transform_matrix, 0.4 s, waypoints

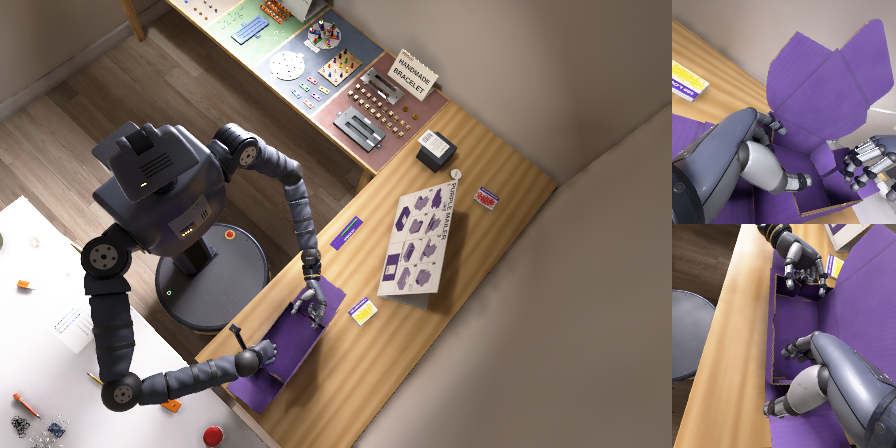R 459 -142 112, -26 -29 -92, 33 87 -37, 76, tips 15 5 126, 21 93 127, 4 98 126, -12 98 122, -28 99 105. L 507 57 67, 14 -98 -13, -99 -14 -1, 45, tips 27 -6 125, 20 -88 126, 6 -43 72, -10 -41 64, -21 -39 58. Base. Camera 630 -170 1683, -16 33 -93, 75 65 10
right matrix: -0.906 0.334 -0.261 0.459 0.404 0.867 -0.292 -0.142 0.129 -0.370 -0.920 0.112; gripper: 0.076; thumb: 0.015 0.005 0.126; index: 0.021 0.093 0.127; middle: 0.004 0.098 0.126; ring: -0.012 0.098 0.122; little: -0.028 0.099 0.105
left matrix: 0.006 -0.990 0.140 0.507 -0.136 -0.139 -0.981 0.057 0.991 -0.013 -0.135 0.067; gripper: 0.045; thumb: 0.027 -0.006 0.125; index: 0.020 -0.088 0.126; middle: 0.006 -0.043 0.072; ring: -0.010 -0.041 0.064; little: -0.021 -0.039 0.058
base: 0.000 0.000 0.000

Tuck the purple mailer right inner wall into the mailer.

right matrix: -0.797 0.532 -0.286 0.463 0.590 0.788 -0.179 -0.149 0.130 -0.311 -0.941 0.128; gripper: 0.078; thumb: 0.015 0.003 0.125; index: 0.021 0.094 0.126; middle: 0.004 0.095 0.125; ring: -0.012 0.094 0.122; little: -0.028 0.095 0.107
left matrix: 0.027 -0.989 0.145 0.507 -0.137 -0.148 -0.979 0.060 0.990 0.006 -0.140 0.052; gripper: 0.048; thumb: 0.015 -0.004 0.125; index: 0.015 -0.091 0.125; middle: 0.006 -0.043 0.073; little: -0.021 -0.040 0.058
base: -0.001 0.000 0.000
